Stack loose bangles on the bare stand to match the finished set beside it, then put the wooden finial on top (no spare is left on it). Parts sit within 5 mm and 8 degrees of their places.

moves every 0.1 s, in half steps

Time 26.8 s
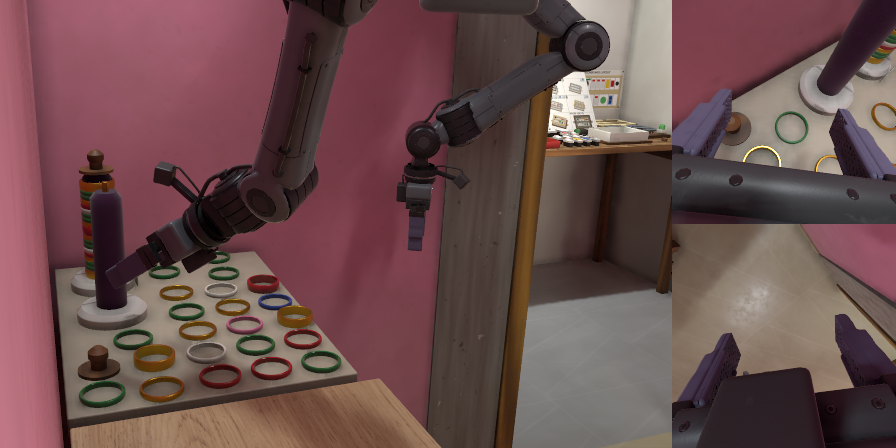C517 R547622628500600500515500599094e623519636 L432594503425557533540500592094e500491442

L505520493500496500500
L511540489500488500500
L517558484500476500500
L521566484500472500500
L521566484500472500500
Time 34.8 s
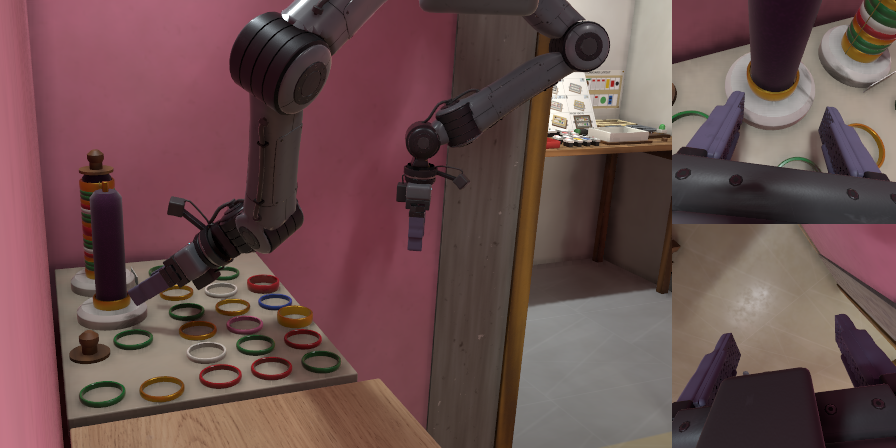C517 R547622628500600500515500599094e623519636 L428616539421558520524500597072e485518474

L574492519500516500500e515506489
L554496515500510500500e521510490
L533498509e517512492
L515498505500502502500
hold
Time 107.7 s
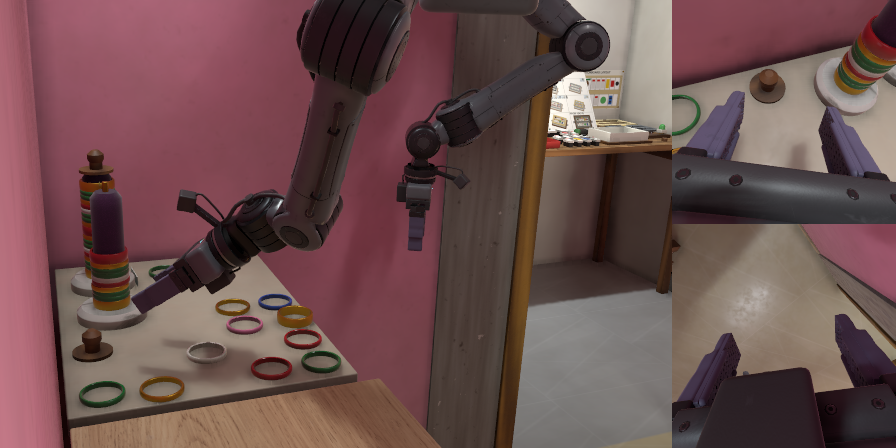C517 R547622628500600500515500599094e623519636 L436606503419557513515500599072e506509448

L531534407
L529532407
L527530409
L525524423
L521516450
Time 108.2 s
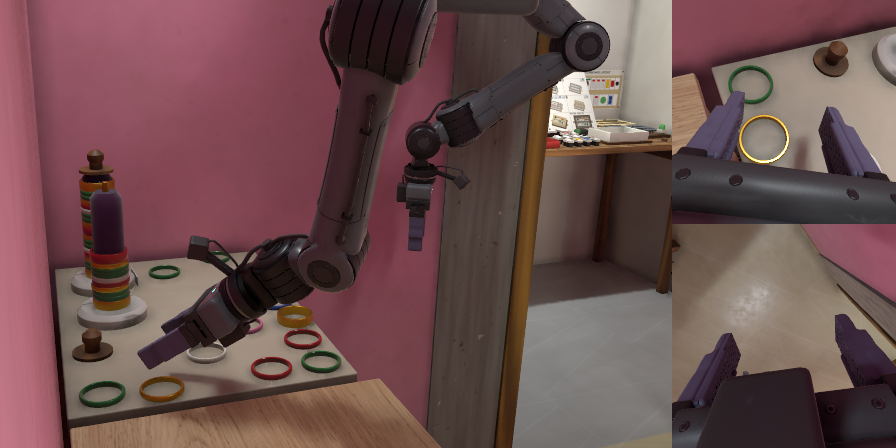C517 R547622628500600500515500599094e623519636 L444614479419557513515500599072e512506443

L513510473
L505504489
hold
hold
hold
L496510500
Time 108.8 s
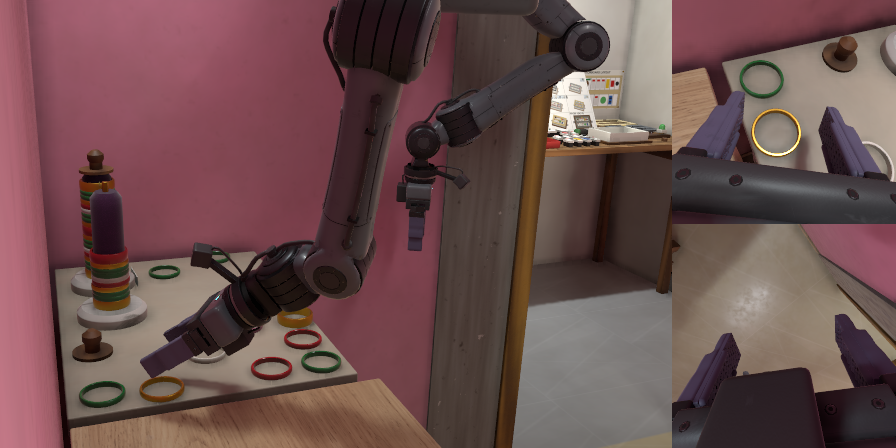C517 R547622628500600500515500599094e623519636 L445615477419558512515500599072e513505443

L490522501
L490536503
L492544503
L496538500
L500524500
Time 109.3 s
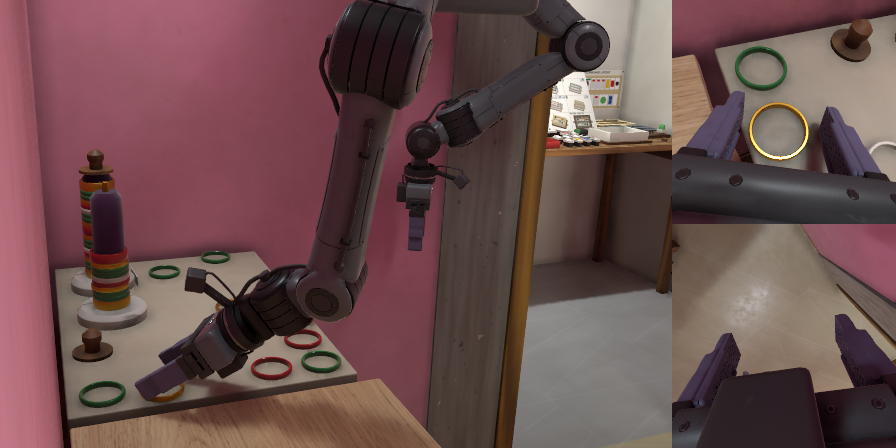C517 R547622628500600500515500599094e623519636 L443624478419557513515500599072e513513448

L500510498
hold
hold
L500500500498500500482
hold
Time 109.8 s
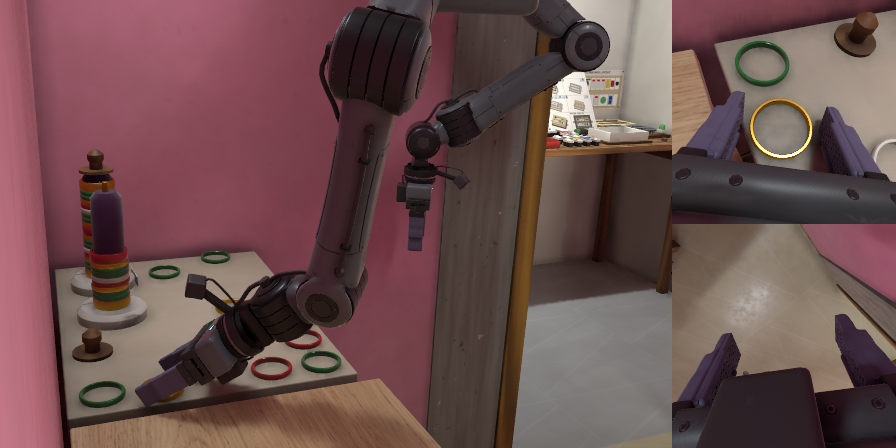C517 R547622628500600500515500599094e623519636 L443625477419558512515500599072e513514449

hold
hold
hold
hold
L500496500500500500495
L500484500
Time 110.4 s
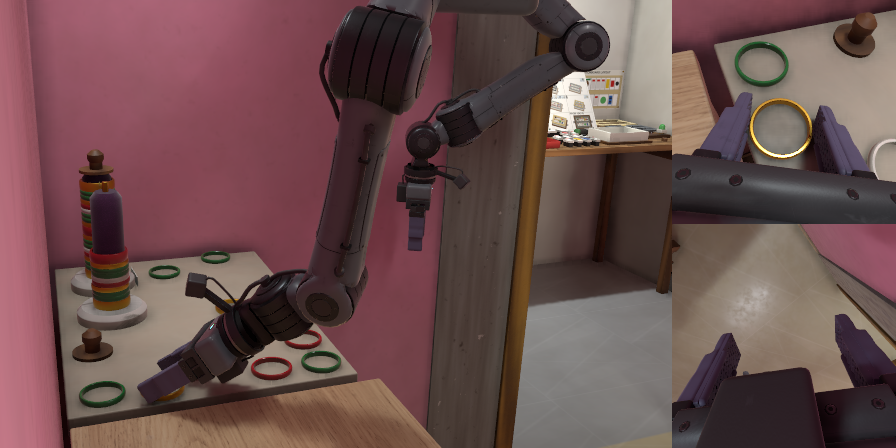C517 R547622628500600500515500599094e623519636 L443625478419558512515500599059e513514449

L498468502e492474483
L490446517
L479430534
L472422547
L469420555
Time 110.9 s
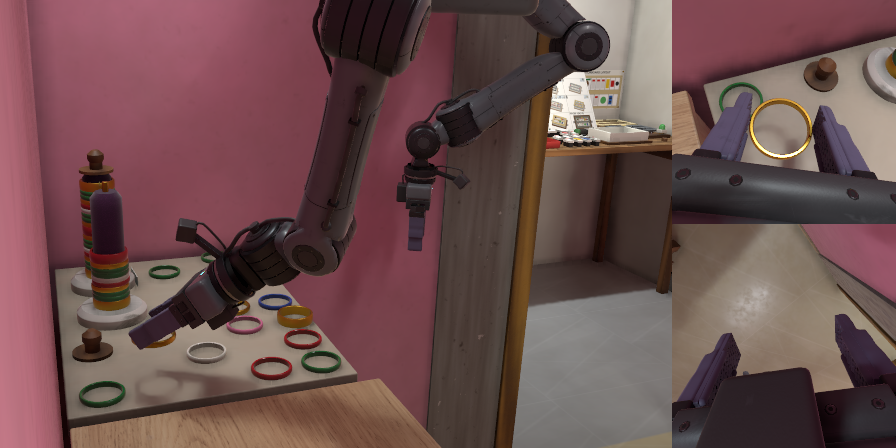C517 R547622628500600500515500599094e623519636 L438607486419558512515501599059e511503442

L466422560
L464424562
L464426564
L464426564
L462428566
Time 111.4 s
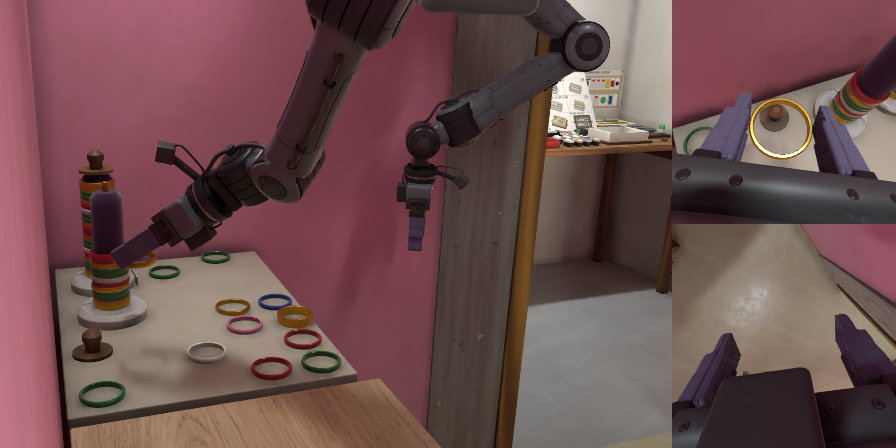C517 R547622628500600500515500599094e623519636 L428586503419558512515501599059e508496440

L462430568
L461432570e469496513
L461436570e464498518
L459440572
L457446576
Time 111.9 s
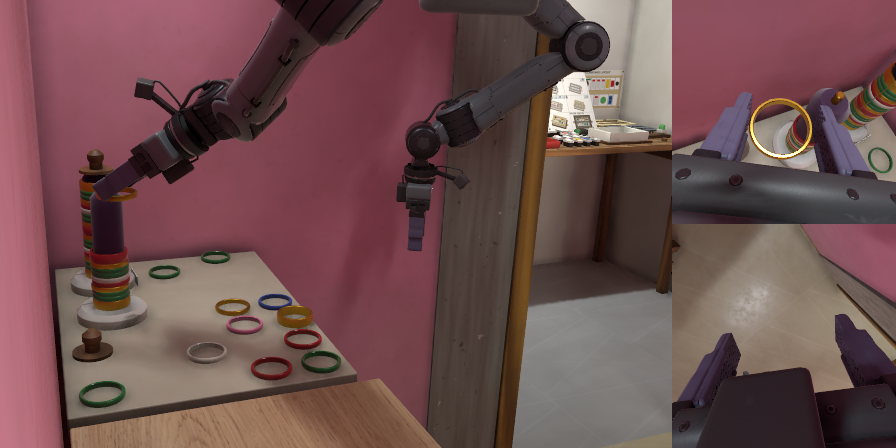C517 R547622628500600500515500599094e623519636 L417568523419557512515501599059e499496444

L457460576
L461480570
L471500551
L483514530
L493512513
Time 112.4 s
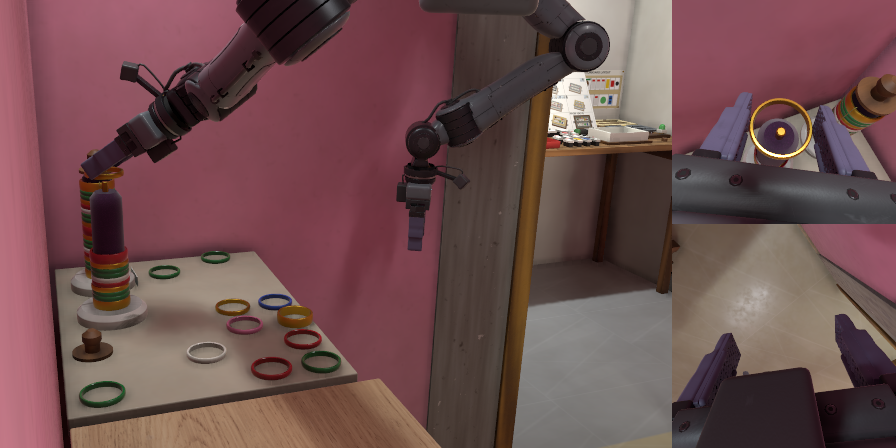C517 R547622628500600500515500599094e623519636 L409566538419558512515500599059e490502454

hold
hold
L500514500
L500528500
L500542500
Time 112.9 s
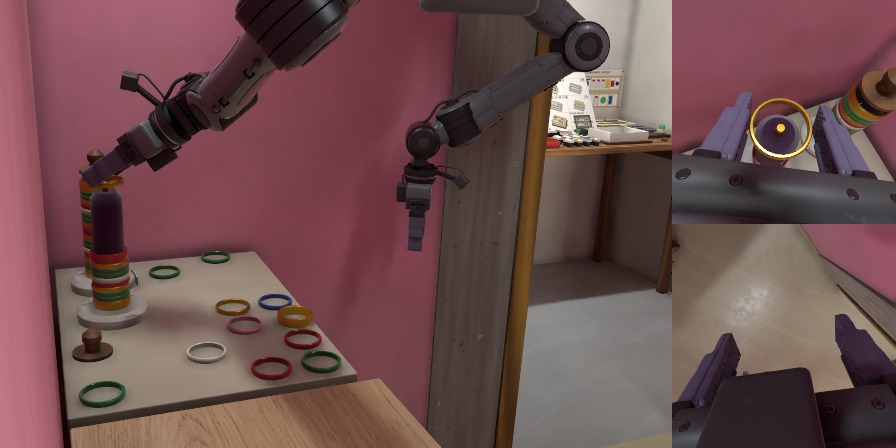C517 R547622628500600500515500599094e623519636 L409570538419558512515500599059e489503455

L500556500
L500570500
L502580500
L502578500
L500568500
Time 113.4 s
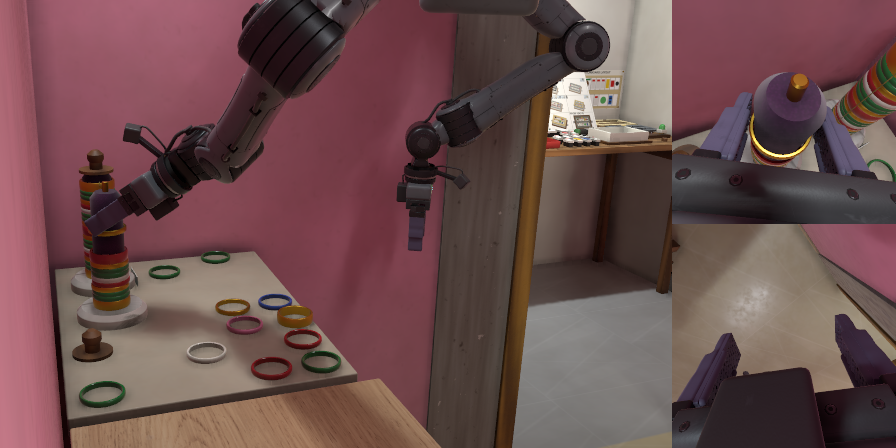C517 R547622628500600500515500599094e623519636 L409590538419557512515500599059e489511462

L500550500
L500528500
L502512500
hold
hold
L500500498
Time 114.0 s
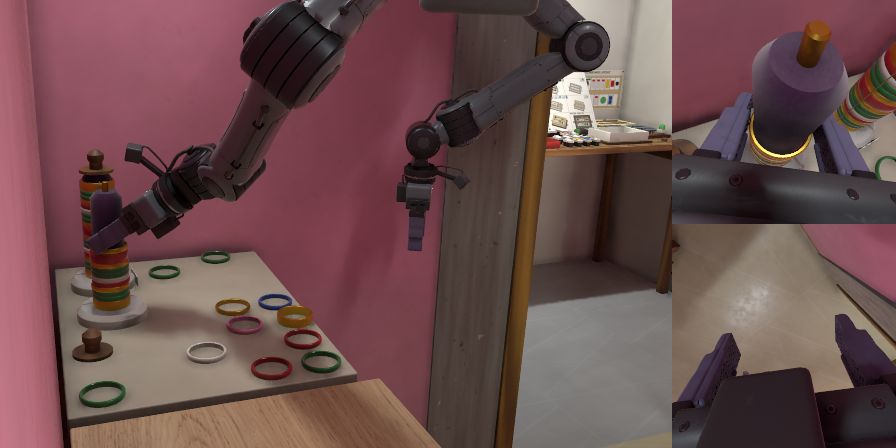C517 R547622628500600500515500599094e623519636 L409596538419558512515500599059e489515466

hold
hold
L500500500500500500513
hold
hold
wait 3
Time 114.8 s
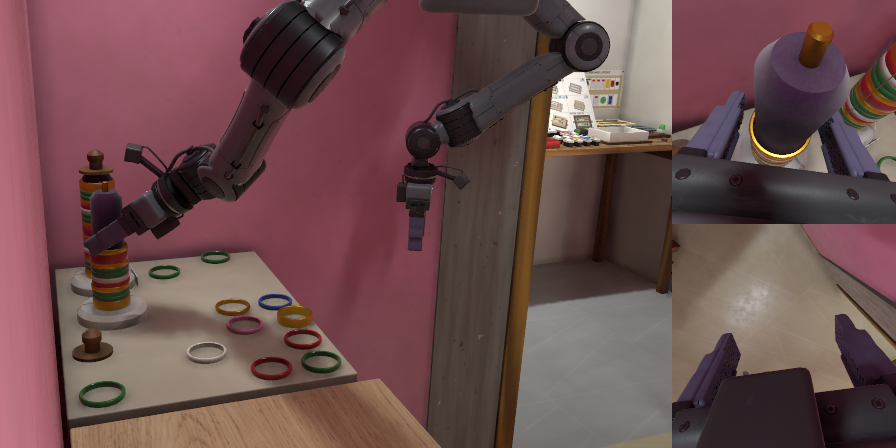C517 R547622628500600500515500599094e623519636 L409596538419558512515500599072e489515466

L508500499
L522500498
L541504490
L560508480
L576512471e522496476
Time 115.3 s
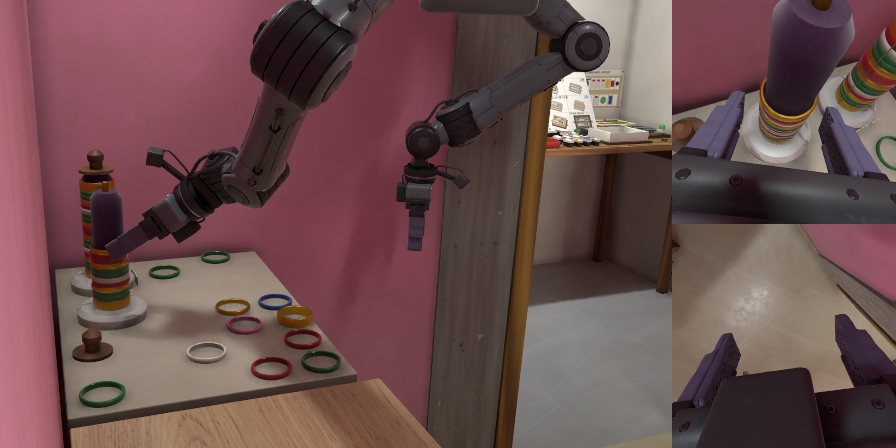C517 R547622628500600500515500599094e623519636 L420597534419558512515500599072e492515462

L587518463
L590520459
L594522459
L594522459
L592522459
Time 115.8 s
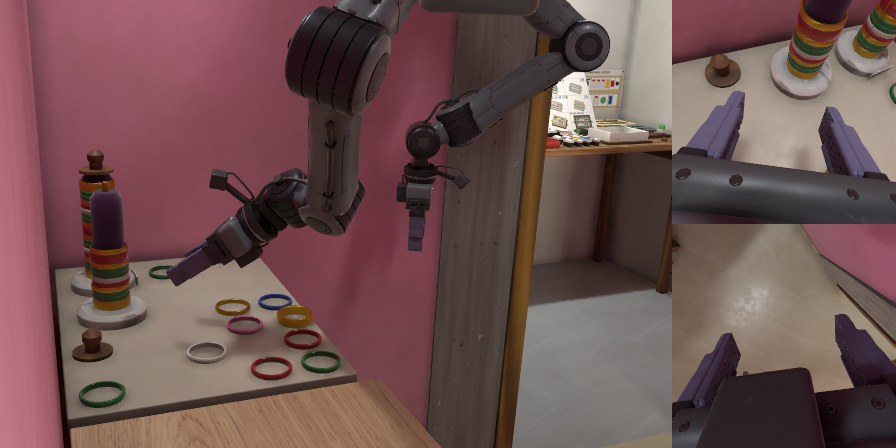C517 R547622628500600500515500599094e623519636 L446602523419558512515500599072e502515455

L592524459
L592524459e535510489
L592522459e535510491
L590522457
L594524457e559512488
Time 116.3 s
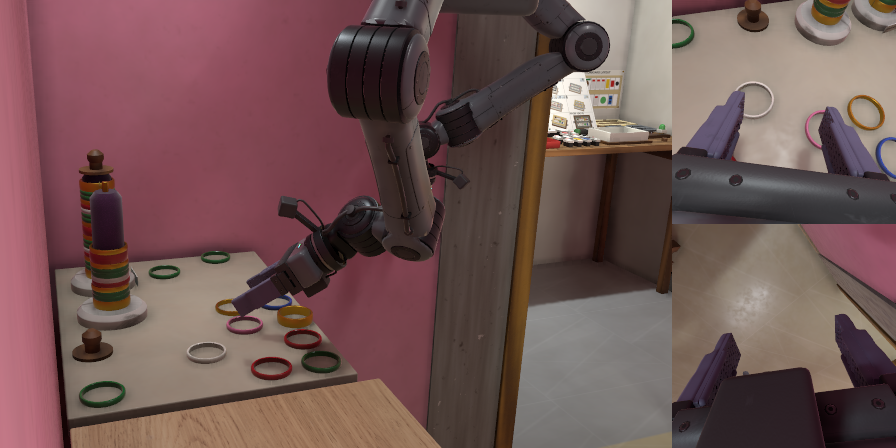C517 R547622628500600500515500599094e623519636 L472609511419558512515500599072e513518452

L594522459e575510485
L592522459e581508484
L589522459e581504486
L573518467e569500491
L552512477e550498495
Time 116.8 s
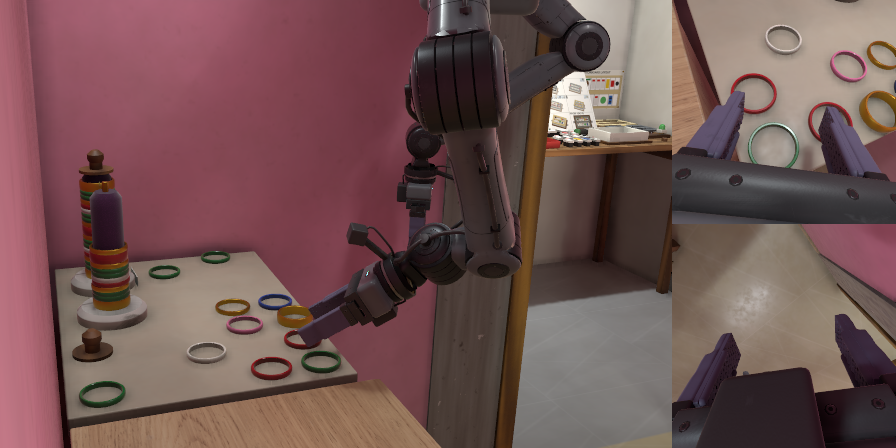C517 R547622628500600500515500599094e623519636 L496614501419558512515500599072e534519448

L527506489e528500497
L510502497e512500499
hold
hold
hold
L496510500
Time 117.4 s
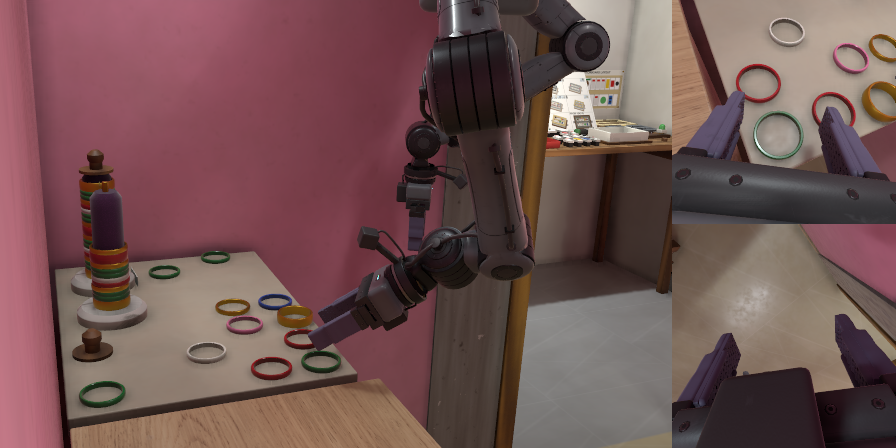C517 R547622628500600500515500599094e623519636 L498615500419557512515500599072e538519448

L492522503e509512509
L492536505e518518516
L496544502502500500500
L498536502
L498524500
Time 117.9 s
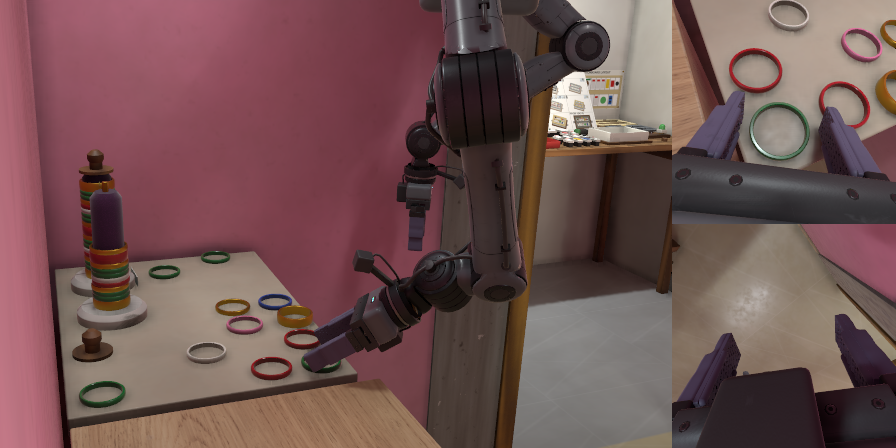C517 R547622628500600500515500599094e623519636 L496624501419557513515500599072e540524452

hold
hold
L500500500500500500482
hold
hold
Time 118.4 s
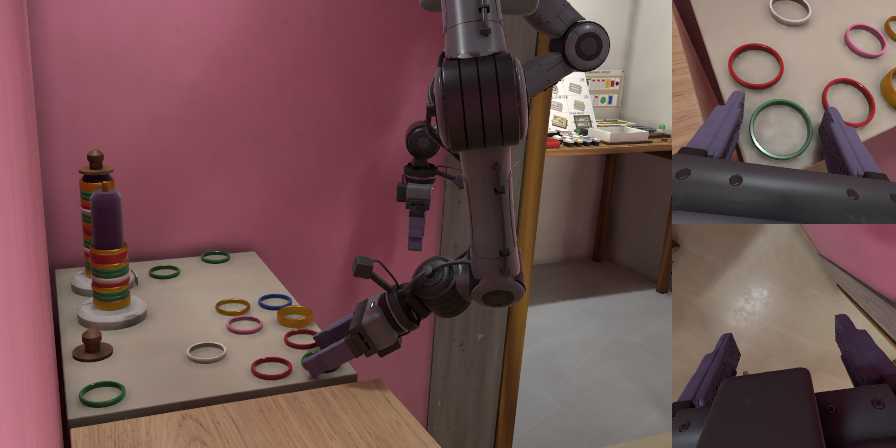C517 R547622628500600500515500599094e623519636 L496625500419557513515500599066e541525453

hold
hold
hold
L500498500500500500495
L500486500
L498472502
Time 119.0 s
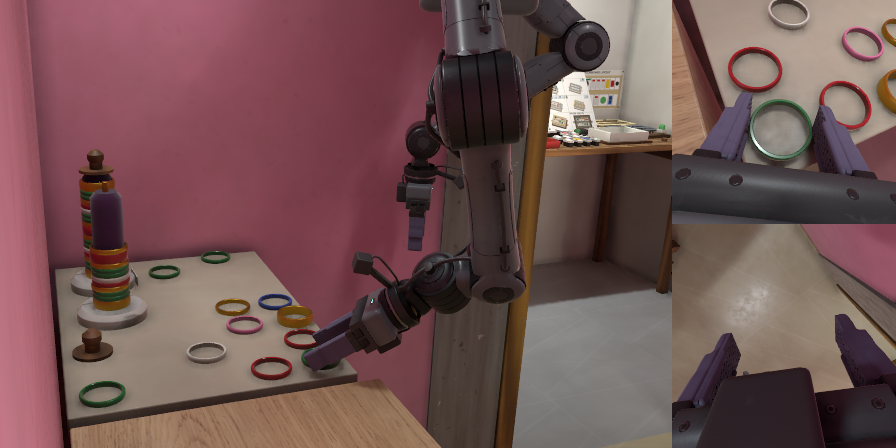C517 R547622628500600500515500599094e623519636 L496623501419557513515500599059e540524452

L481454508
L461440514
L444432521
L434430526
L431432531
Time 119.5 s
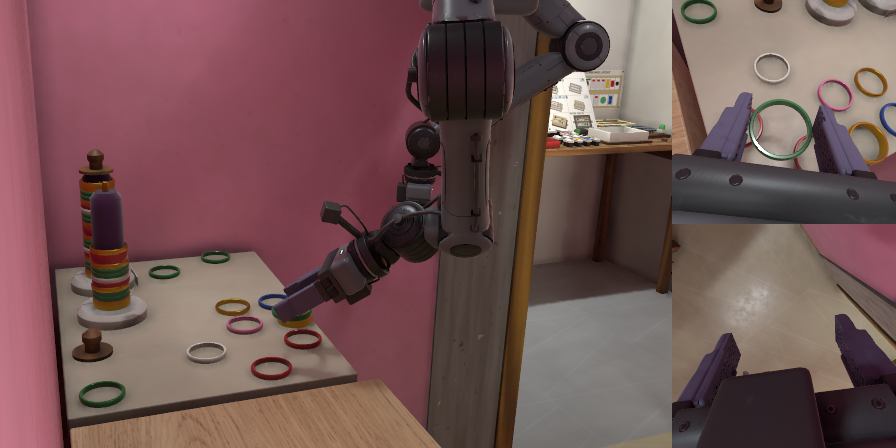C517 R547622628500600500515500599094e623519636 L483606506419557512515500599059e534516445

L427436531
L427438531
L425438531
L425440531
L425442533e462486498
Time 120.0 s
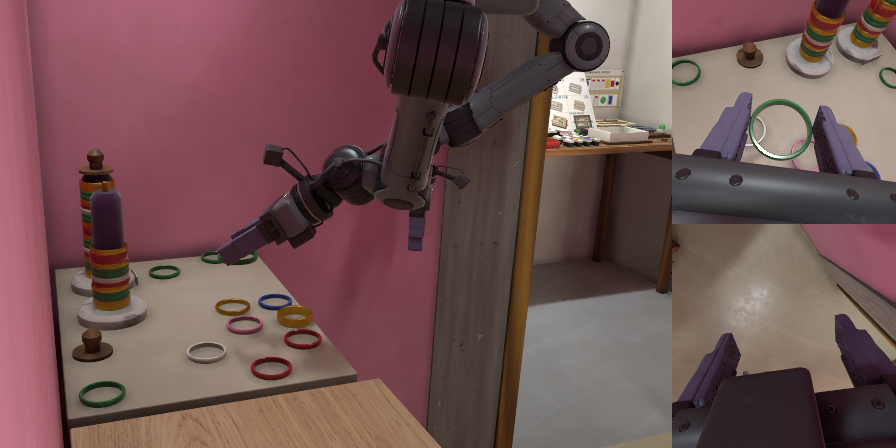C517 R547622628500600500515500599094e623519636 L462588515419557512515500599059e526511443

L423442534
L421444532
L421446534
L421448534
L421450534
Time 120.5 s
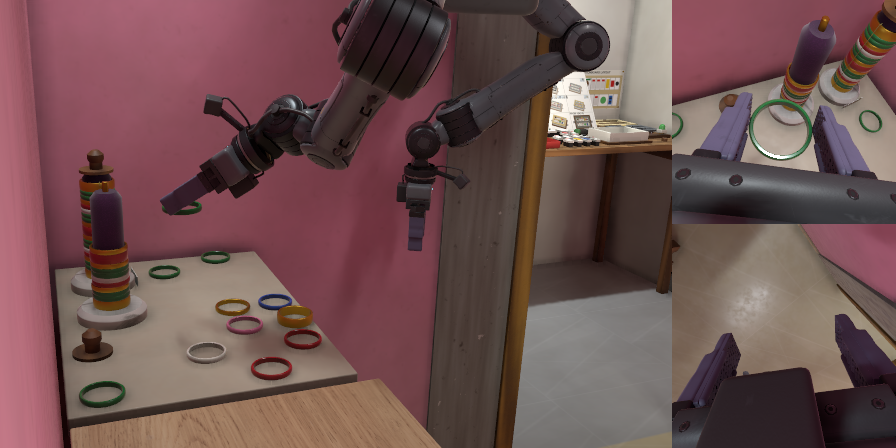C517 R547622628500600500515500599094e623519636 L440573525419557512515500599059e515509444

L419452534
L415456536
L415462538
L415478536
L421494534
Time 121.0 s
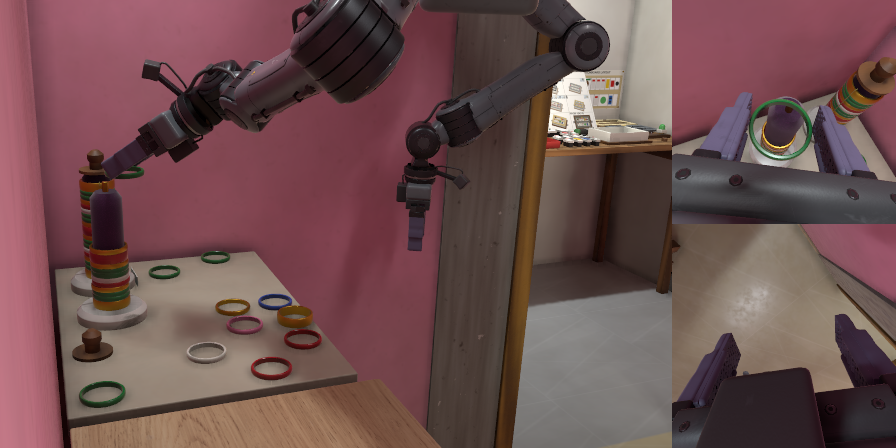C517 R547622628500600500515500599094e623519636 L416564535419557512515500599059e504511450

L442506526
L467514515
L486510505
hold
hold
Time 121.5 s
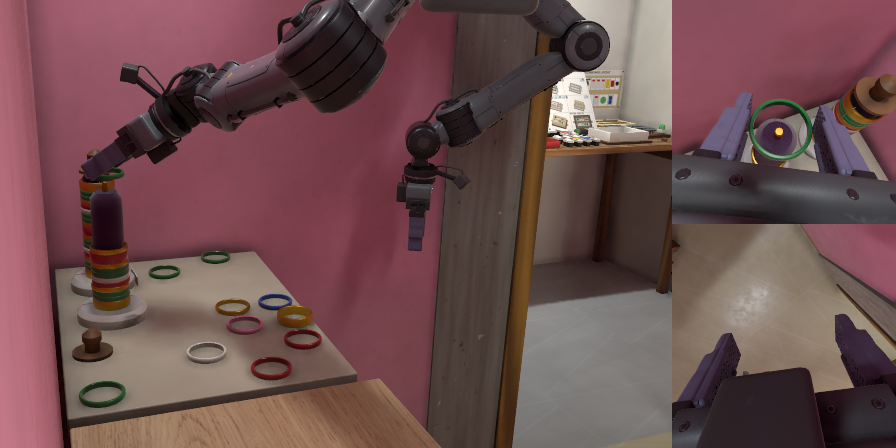C517 R547622628500600500515500599094e623519636 L409566538419557513515500599059e500514456

L500512500
L498526500
L500540500
L502552500
L500566500
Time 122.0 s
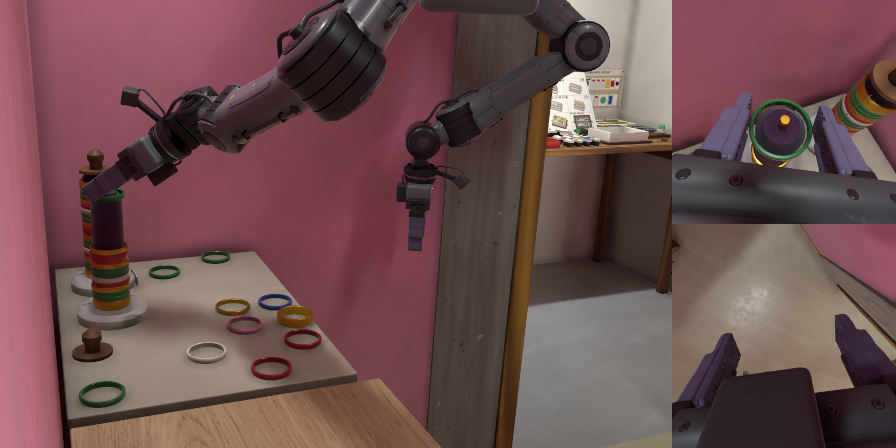C517 R547622628500600500515500599094e623519636 L409576538419557513515500599059e500517458

L500574500
L500572502
L502566500
L502548500
L500526500
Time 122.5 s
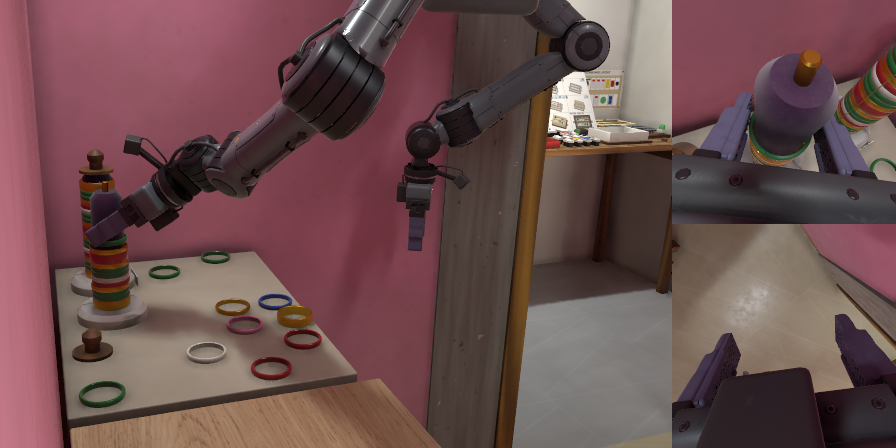C517 R547622628500600500515500599094e623519636 L409593538419557513515500599059e501523465

L500510500
hold
hold
L500500500
L500500500500500500513
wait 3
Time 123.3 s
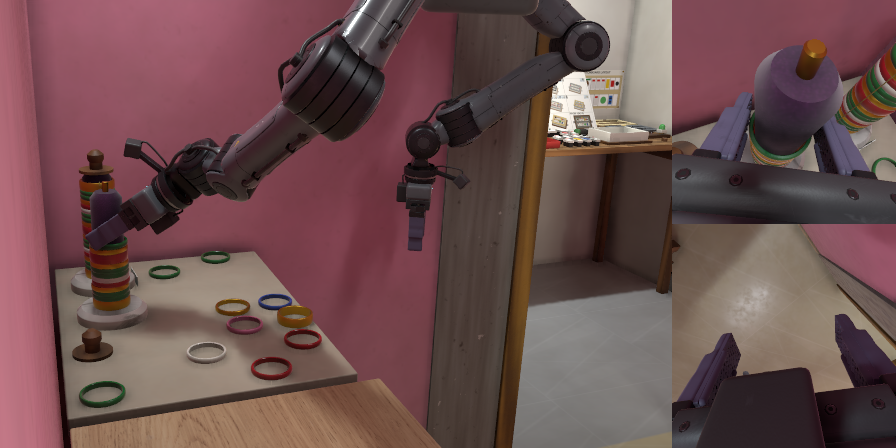C517 R547622628500600500515500599094e623519636 L409594538419557513515500599060e501524465

hold
hold
L502500500
L514500497
L530502497
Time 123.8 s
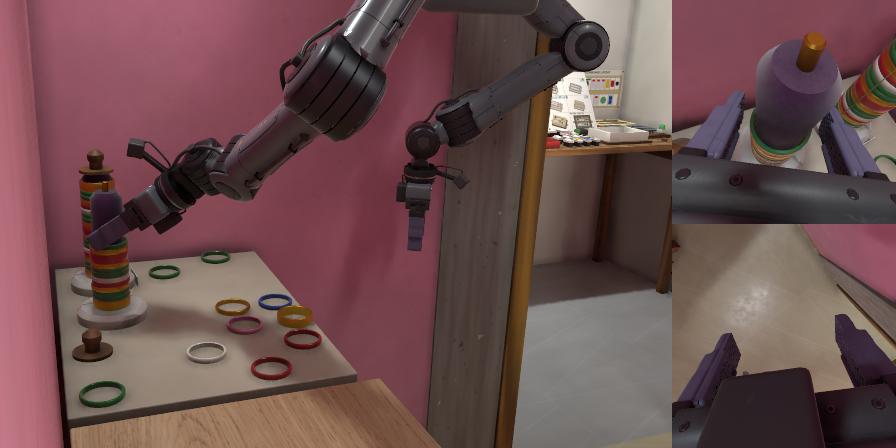C517 R547622628500600500515500599094e623519636 L411594537419557513515499599072e501524465

L552506501
L572510513
L572520537498500500500
L560530563
L540534579
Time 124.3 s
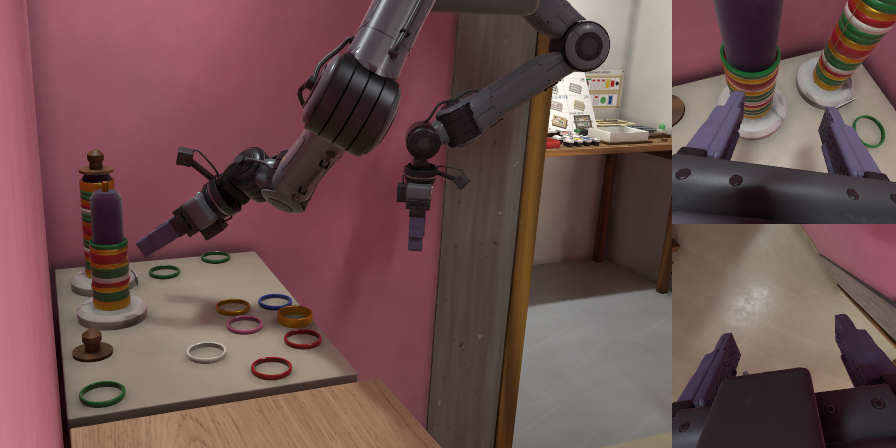C517 R547622628500600500515500599094e623519636 L428599548419557513515500599072e506529468

L526538586
L513538589
L501536592
L489534592
L478532588
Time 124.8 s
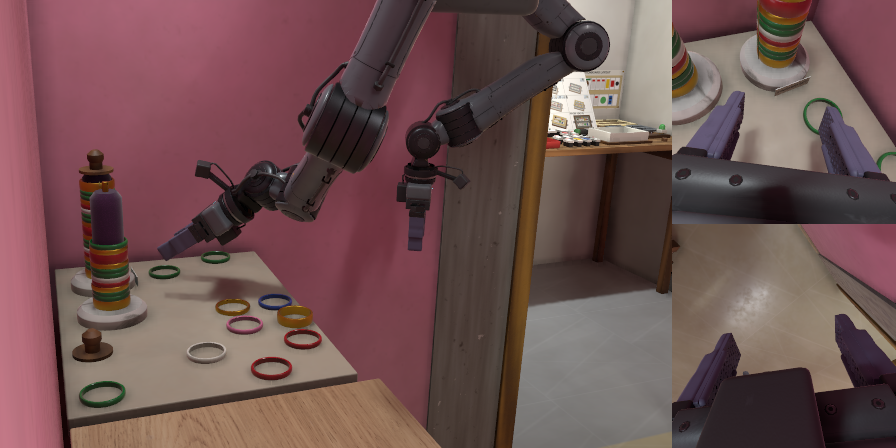C517 R547622628500600500515500599094e623519636 L429610573419557512515500599072e505539493

L470528583
L465526574
L471518553
L481510532
L491506513
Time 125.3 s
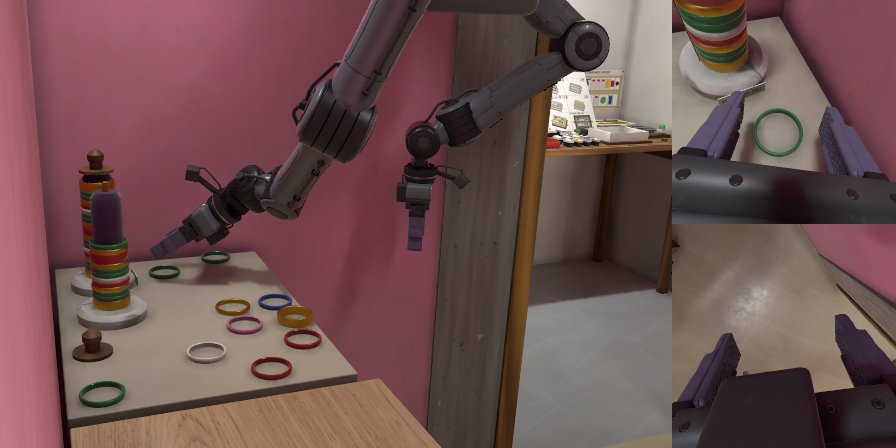C517 R547622628500600500515500599094e623519636 L422615588419557512515500599072e502541514

hold
hold
hold
L496510500
L492522501
L490534503
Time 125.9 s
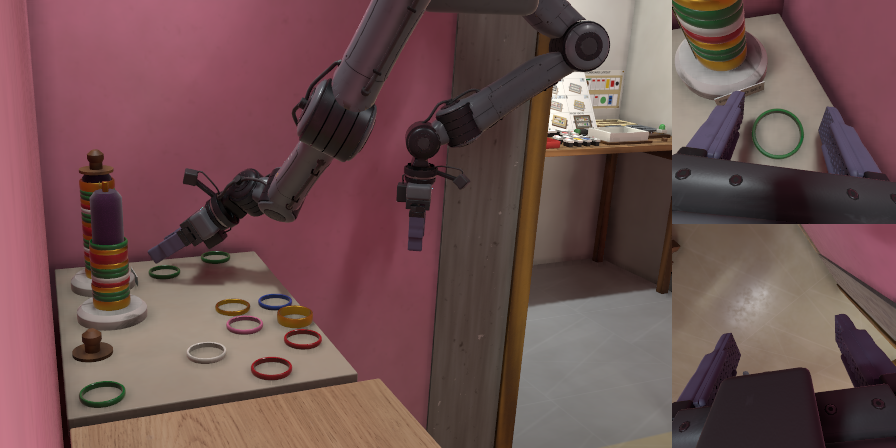C517 R547622628500600500515500599094e623519636 L421617588419557512515500599072e502541516

L492542501
L496536502
L500524500
hold
hold
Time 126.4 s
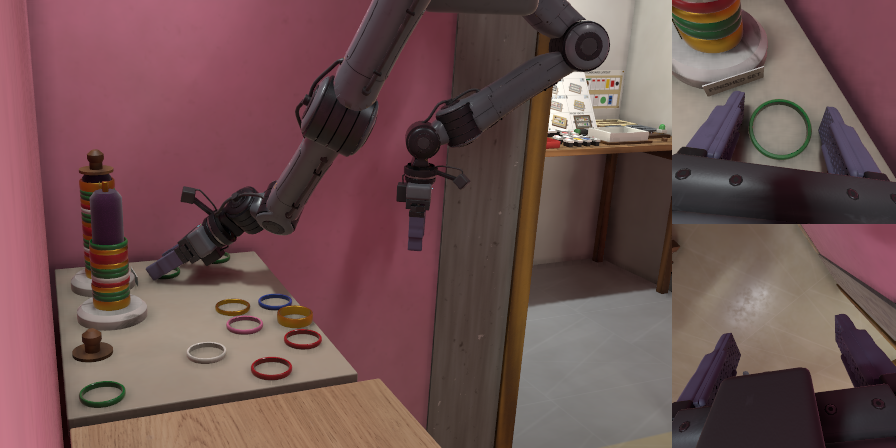C517 R547622628500600500515500599094e623519636 L419625588419557512515500599072e503540524

L500502500500500500482
L500502500
hold
hold
hold
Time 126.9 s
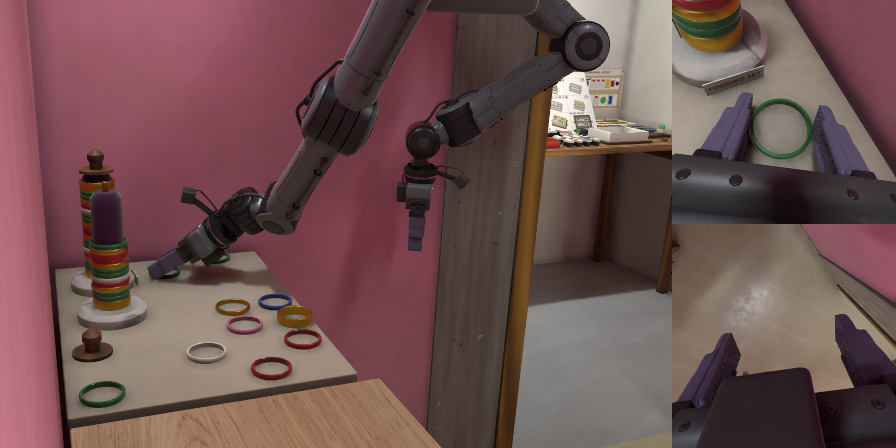C517 R547622628500600500515500599094e623519636 L420625588419557512515500599058e503540524

hold
L500496500
L500484500
L500466496
L496438484
L493416471
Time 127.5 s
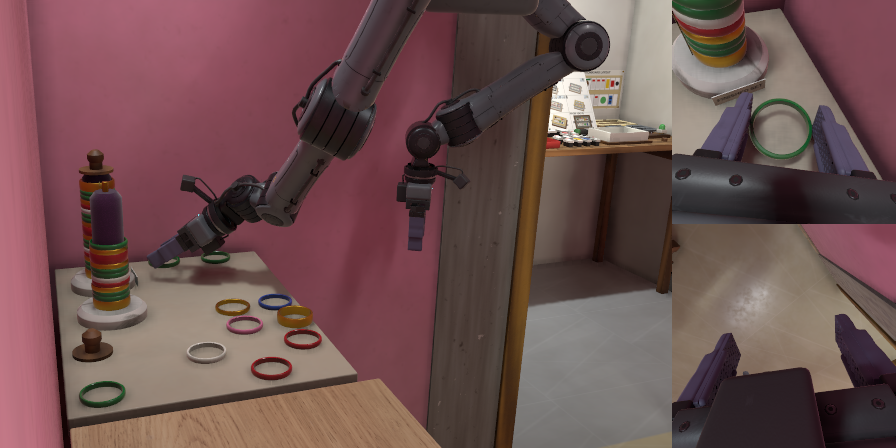C517 R547622628500600500515500599094e623519636 L419617587419557512515500599058e502540515

L490408461
L490406455
L489408451
L487410447
L487410445
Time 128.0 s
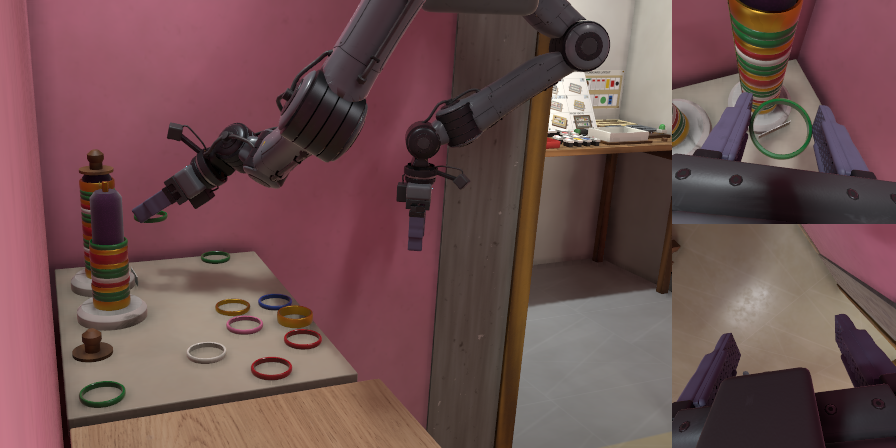C517 R547622628500600500515500599094e623519636 L417591574419557512515500599058e497535492

L486412441500500500500
L486416437
L486420435
L485426429
L483438423
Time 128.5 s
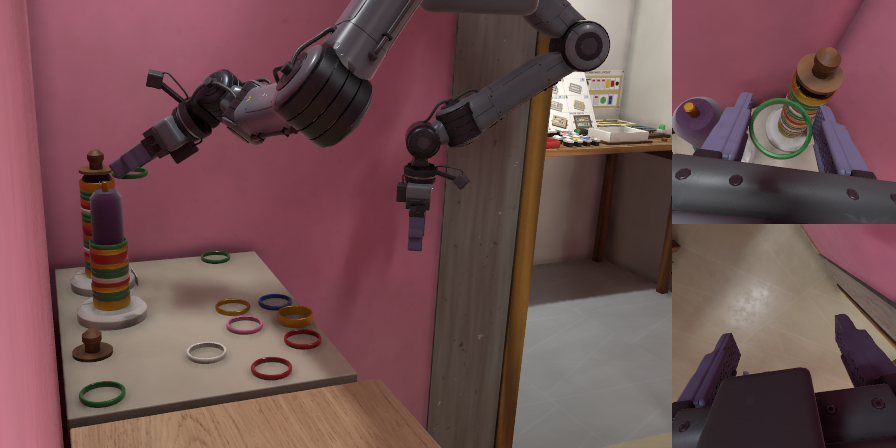C517 R547622628500600500515500599094e623519636 L413568556419557512515500599058e498526471

L482464419
L484490421e535478446
L488510441
L493518465
L496512484
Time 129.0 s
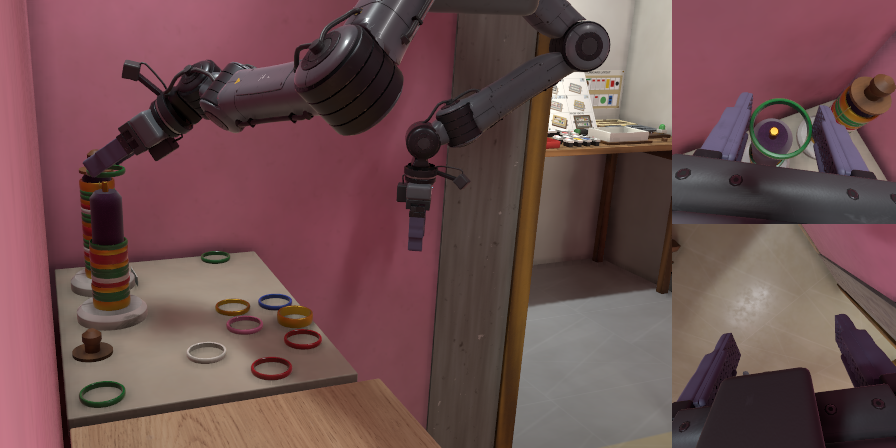C517 R547622628500600500515500599094e623519636 L409565538419557513515500599058e505520458

hold
hold
hold
L498516500
L498534500
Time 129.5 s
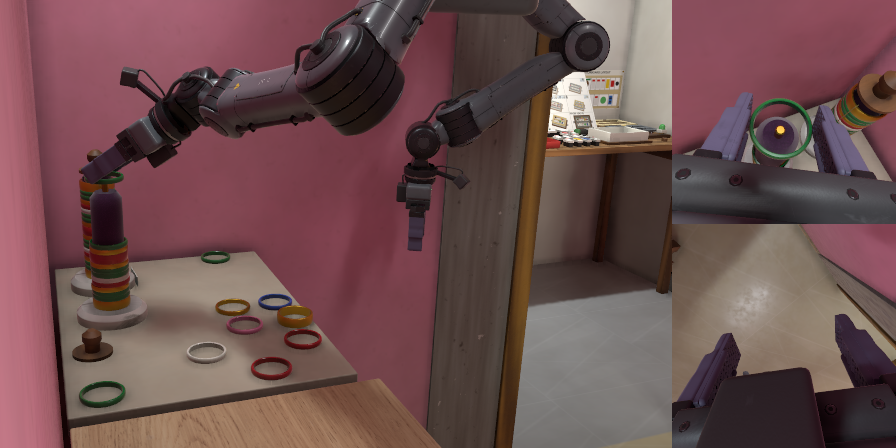C517 R547622628500600500515500599094e623519636 L409568538419557512515500599058e505521458

L500552500
L500566500
L502580500
L502584500
L502564500
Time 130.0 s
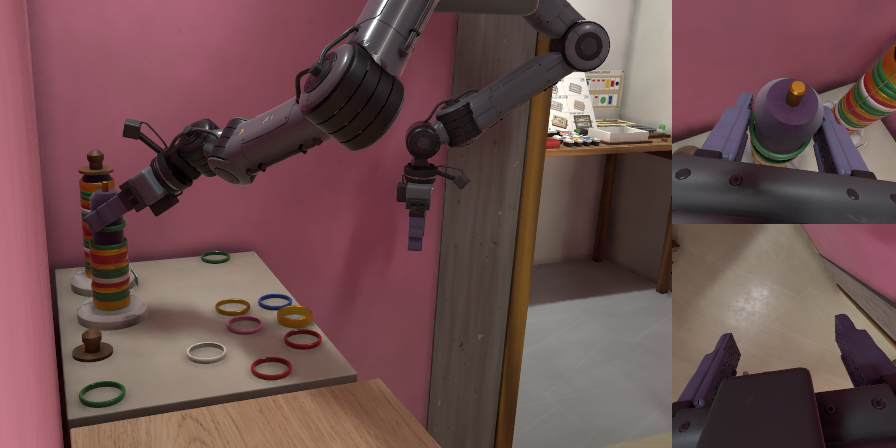C517 R547622628500600500515500599094e623519636 L409588538419557512515500599058e506526464

L500540500
L500520500
hold
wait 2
L500498498500500500514
hold
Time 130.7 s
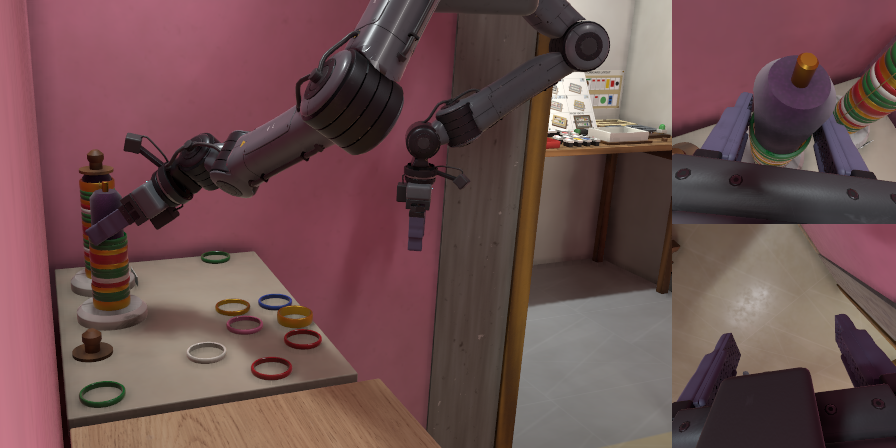C517 R547622628500600500515500599094e623519636 L409592538419557512515500599058e506527466

L500500500
hold
hold
hold
L508500499
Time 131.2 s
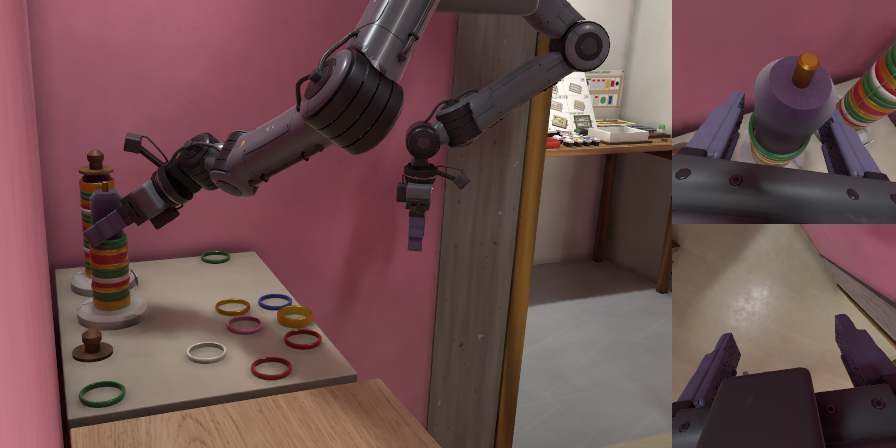C517 R547622628500600500515500599094e623519636 L409592538419557513515500599072e506527466

L522500496
L543504488
L564514476
L577524462
L578532450
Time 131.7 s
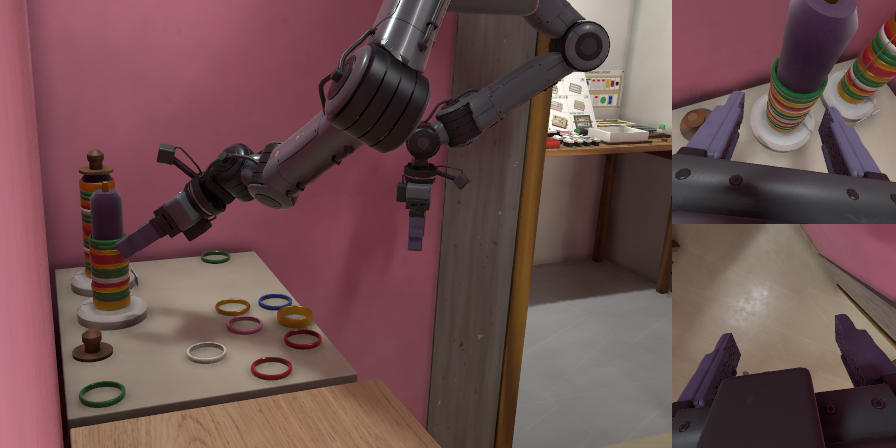C517 R547622628500600500515500599094e623519636 L425595531419557513515500599072e513525460

L573540445
L571542443
L571544441
L568546439
L564546440
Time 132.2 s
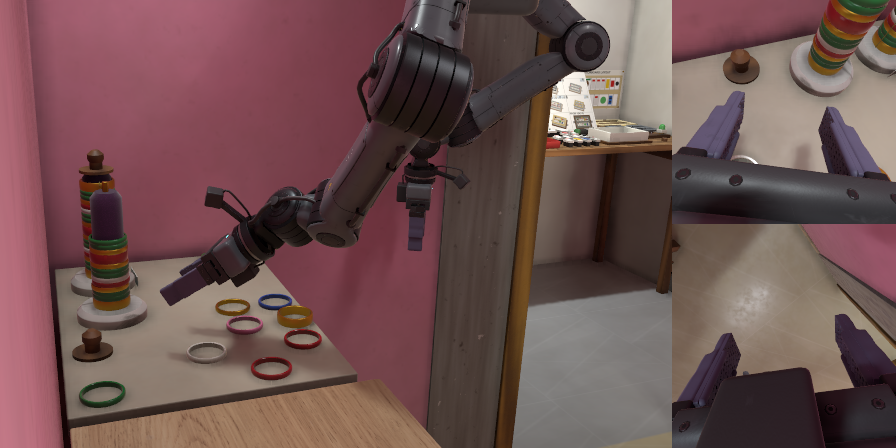C517 R547622628500600500515500599094e623519636 L445608514419557513516500599072e524521451

L561542442
L554536453
L537524468
L521512484
hold
